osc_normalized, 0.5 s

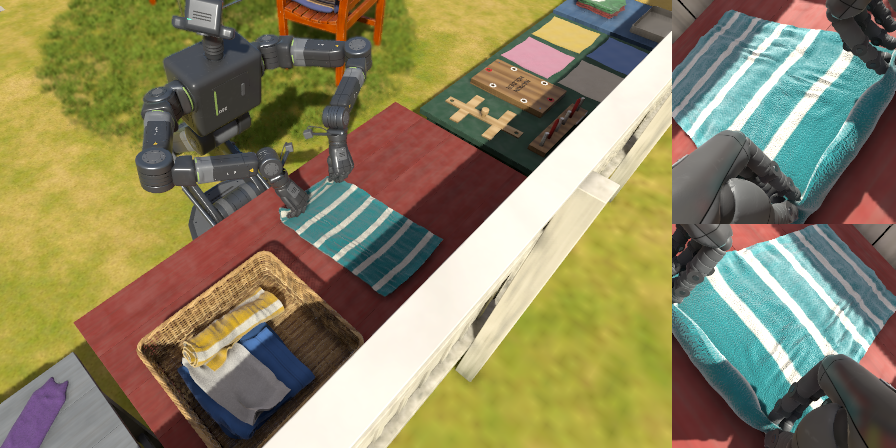R 522 -103 825, -29 0 -96, 90 34 -27, 4, tips 16 34 125, 21 52 126, 7 52 126, -13 47 122, -27 49 109. L 517 83 824, -29 0 -96, -90 34 27, 0, tips 12 -39 125, 22 -51 126, 3 -51 127, -12 -47 122, -28 -49 109. Base. Camera 1262 -702 1951, -41 45 -79, 72 69 2

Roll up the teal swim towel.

[0.138, -0.001, -0.009, -0.007, 0.385, 0.002, 1.00, 0.000, 0.000, 0.000, 0.000, 0.000, 0.000, 0.000, 0.000, 0.000, 0.000, 0.000, 0.000, 0.000, 0.000, 0.000, 0.140, 0.000, -0.008, 0.006, 0.381, 0.002, 0.99, 0.000, 0.000, 0.000, 0.000, 0.000, 0.000, 0.000, 0.000, 0.000, 0.000, 0.000, 0.000, 0.000, 0.000, 0.000, 0.000, 0.000, 0.000]
